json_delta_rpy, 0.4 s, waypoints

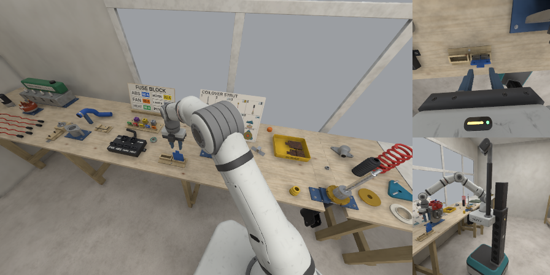R 336 582 148, -6 -2 -100, 30 -95 0, 36. Base. Head 31 48. Camera -8 191 765, 58 34 -74, 51 -86 0

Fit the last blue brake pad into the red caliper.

{"arm": {"position": {"x": -1.8, "y": 0.1, "z": -41.6}, "rotation": {"roll": 0.1, "pitch": -0.1, "yaw": 0.0}}, "base": {"forward": 0.2, "left": 0.0, "turn_left": 0.0}}
